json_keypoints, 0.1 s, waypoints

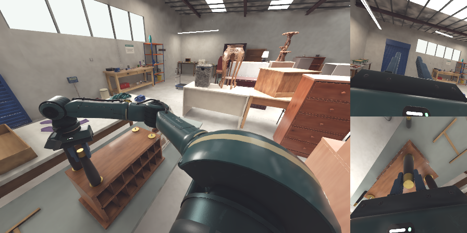R 553 -186 425, 0 0 -100, 53 84 0, 26. L 521 260 782, 89 -9 46, -10 -100 0, 42. Base. Head -60 29. Camera 75 -79 783, 44 -76 -48, -87 -50 0
{"right": {"points": [552.8, -186.0, 544.7, 540.3, -205.8, 424.7, 565.1, -166.6, 424.6]}, "left": {"points": [415.1, 270.5, 727.2, 518.4, 229.2, 781.7, 524.4, 290.8, 781.9]}, "base": [0.0, 0.0, 0.000], "head": [-1.047, 0.499]}

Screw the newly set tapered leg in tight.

{"right": {"points": [552.8, -185.6, 545.0, 545.1, -192.6, 425.0, 560.1, -179.0, 425.0]}, "left": {"points": [415.2, 270.5, 726.2, 518.4, 229.0, 780.9, 524.6, 290.6, 781.0]}, "base": [-0.1, 0.2, 0.000], "head": [-1.044, 0.499]}
